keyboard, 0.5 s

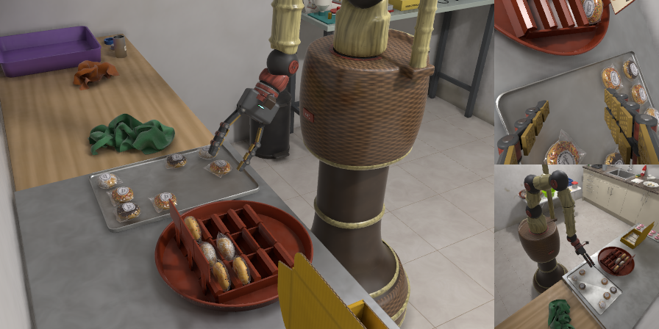R -54 682 1128, -51 73 -45, -81 -58 -3, 73. Base. Camera 778, -1 53 85, 100 1 0

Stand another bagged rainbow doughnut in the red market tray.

> a5 f17 w74 k22 e33 l17
